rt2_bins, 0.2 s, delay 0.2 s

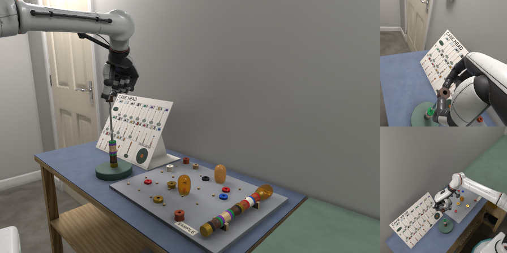R 519 285 290, -23 14 -96, 59 81 -2, 11, tips 25 43 154, 25 87 156, 9 64 89, -15 61 79, -31 59 72. Base. Camera 220 -689 429, 54 80 -24, 83 -56 0

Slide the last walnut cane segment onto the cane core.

0 128 128 95 128 128 128 255 128 128 128 128 128 128 128 128 128 128 128 128 128 128 128 128 128 128
